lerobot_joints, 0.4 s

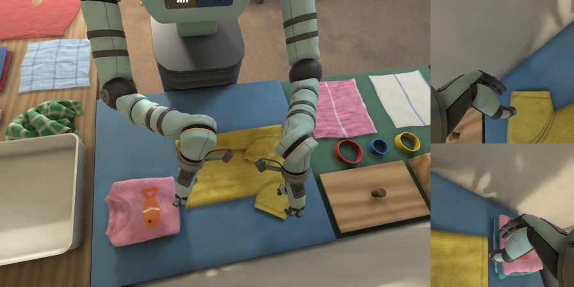R joints 50 12 -32 87 45 -131 119, 570 -99 80, 0 0 -100, 82 -57 0, 37, tips 13 15 105, 17 64 105, 3 64 105. L joints 50 20 -23 78 39 -97 72, 638 164 71, 0 1 -100, -98 -21 0, 37, tips 13 -14 104, 18 -64 106, 3 -64 105. Torso joints 240. Base. Camera 681 -76 681, -37 11 -92, 16 98 6
{"right_j1.pos": 50.2, "right_j2.pos": 12.4, "right_j3.pos": -32.0, "right_j4.pos": 86.7, "right_j5.pos": 45.1, "right_j6.pos": -130.8, "right_j7.pos": 118.8, "right_grip.pos": 46, "right_thumb_x.pos": 12.8, "right_thumb_y.pos": 14.5, "right_thumb_z.pos": 104.6, "right_index_x.pos": 17.4, "right_index_y.pos": 63.9, "right_index_z.pos": 104.9, "right_middle_x.pos": 3.4, "right_middle_y.pos": 64.4, "right_middle_z.pos": 105.1, "left_j1.pos": 50.3, "left_j2.pos": 19.9, "left_j3.pos": -23.0, "left_j4.pos": 77.6, "left_j5.pos": 38.9, "left_j6.pos": -96.9, "left_j7.pos": 72.5, "left_grip.pos": 46, "left_thumb_x.pos": 12.6, "left_thumb_y.pos": -14.3, "left_thumb_z.pos": 104.4, "left_index_x.pos": 17.6, "left_index_y.pos": -63.9, "left_index_z.pos": 105.6, "left_middle_x.pos": 3.5, "left_middle_y.pos": -63.9, "left_middle_z.pos": 105.2, "t1.pos": 239.8, "forward.pos": 0.0, "left.pos": 0.0, "turn_left.pos": 0.0}

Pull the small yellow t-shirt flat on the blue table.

{"right_j1.pos": 50.4, "right_j2.pos": 11.7, "right_j3.pos": -32.6, "right_j4.pos": 84.2, "right_j5.pos": 43.6, "right_j6.pos": -129.3, "right_j7.pos": 120.1, "right_grip.pos": 46, "right_thumb_x.pos": 12.7, "right_thumb_y.pos": 13.8, "right_thumb_z.pos": 104.5, "right_index_x.pos": 17.4, "right_index_y.pos": 64.3, "right_index_z.pos": 104.9, "right_middle_x.pos": 3.4, "right_middle_y.pos": 64.4, "right_middle_z.pos": 105.1, "left_j1.pos": 50.7, "left_j2.pos": 19.7, "left_j3.pos": -23.6, "left_j4.pos": 75.4, "left_j5.pos": 37.9, "left_j6.pos": -94.5, "left_j7.pos": 72.0, "left_grip.pos": 46, "left_thumb_x.pos": 12.5, "left_thumb_y.pos": -14.6, "left_thumb_z.pos": 104.4, "left_index_x.pos": 17.6, "left_index_y.pos": -64.3, "left_index_z.pos": 105.4, "left_middle_x.pos": 3.4, "left_middle_y.pos": -63.8, "left_middle_z.pos": 105.2, "t1.pos": 239.8, "forward.pos": 0.1, "left.pos": 0.0, "turn_left.pos": 0.0}
